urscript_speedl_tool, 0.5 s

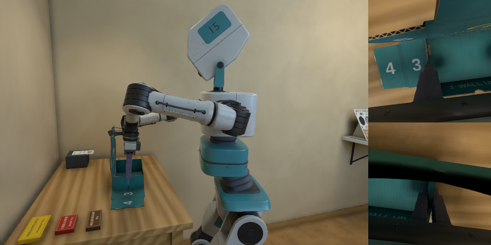R -291 443 1136, 0 100 0, -23 0 97, 9. L -244 396 930, -8 100 -1, -23 -1 97, 0. Base. Camera 468, 0 16 99, 100 -2 0

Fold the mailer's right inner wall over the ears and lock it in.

speedl(in_tool([0.000, 0.000, 0.000, 0.00, 0.00, 0.00]), a=5) # right
rq_move(241) # right
speedl(in_tool([-0.024, 0.069, -0.096, -0.15, 0.43, 0.19]), a=5) # left
rq_move(255) # left
set_base([0.000, 0.000, 0.000])
